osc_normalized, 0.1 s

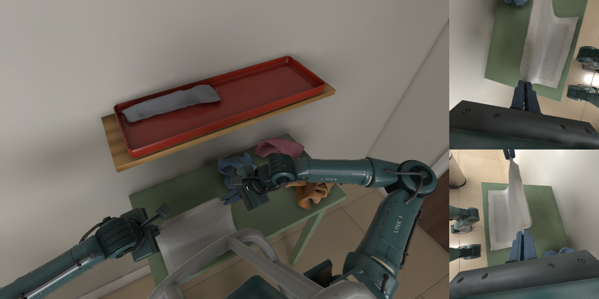R 411 -131 168, 33 54 -77, 92 1 40, 3. L 413 87 165, 38 -27 -88, -92 0 -39, 4. Base. Camera 53 44 836, 60 -29 -75, -44 -90 -1

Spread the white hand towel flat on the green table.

[0.059, 0.002, -0.052, -0.015, -0.019, -0.006, 0.93, 0.059, 0.000, -0.052, -0.006, -0.015, -0.001, 0.93, 0.000, 0.000, 0.000]
